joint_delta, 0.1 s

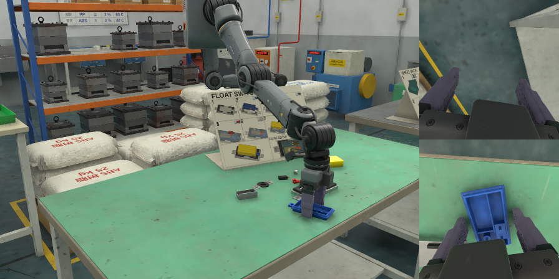R joints 14 40 68 35 0 -77 -30, 207 -815 17, 0 0 -100, -70 -72 0, 75. L joints -1 0 2 94 -2 -90 0, 437 256 7, 5 0 -100, 0 -100 0, 94. Torso joints 526. Base. Camera -194 -1749 522, 11 95 -29, 99 -12 -1

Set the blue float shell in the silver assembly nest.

R500500500500500500500475 B500500500
